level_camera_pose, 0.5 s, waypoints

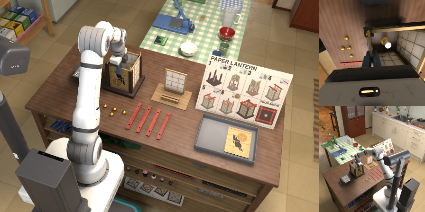R -136 1123 1173, 0 100 1, 33 0 94, 8. Base. Camera 1282, 5 76 64, 100 -6 0
R466781543500600501533500594008 B500500500

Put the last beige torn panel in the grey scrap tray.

R466776543500600500533500594000
